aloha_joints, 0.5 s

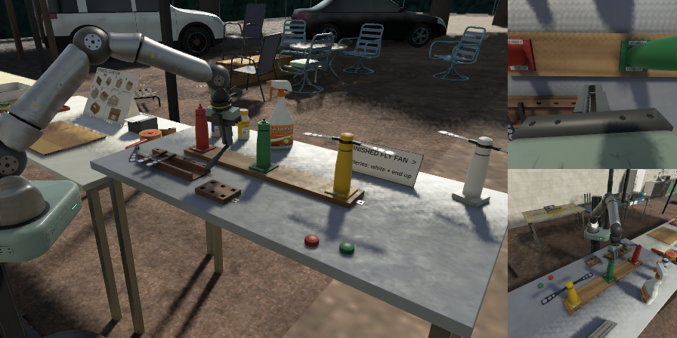R joints -46 43 -28 75 26 59 136, 601 326 110, 11 12 -99, 84 -54 2, 10. Torso joints 500. Base. Camera 684 -920 566, 1 91 -41, 100 -1 0
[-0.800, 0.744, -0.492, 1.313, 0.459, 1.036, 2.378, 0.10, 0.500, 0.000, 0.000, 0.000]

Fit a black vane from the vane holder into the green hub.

[-0.618, 0.545, -0.324, 1.592, 0.741, 0.662, 2.031, 0.07, 0.500, 0.000, 0.000, 0.000]
